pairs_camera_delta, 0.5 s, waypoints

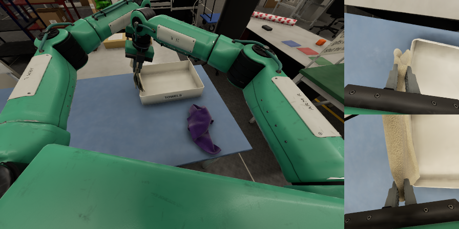R -172 -219 559, -38 47 80, 90 0 43, 11. L -210 -363 658, -34 57 75, 92 2 39, 15. Base. Head 10 55. Camera 542, 0 -57 -82

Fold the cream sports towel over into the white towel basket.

R: position x=-33 y=+0 z=-13 rotation rx=-0.1 ry=-1.4 rz=+1.0 grip=-5 | L: position x=-33 y=+0 z=-13 rotation rx=-0.1 ry=-1.5 rz=+1.1 grip=-7 | base forward=+0 left=+0 turn_left=+0.0
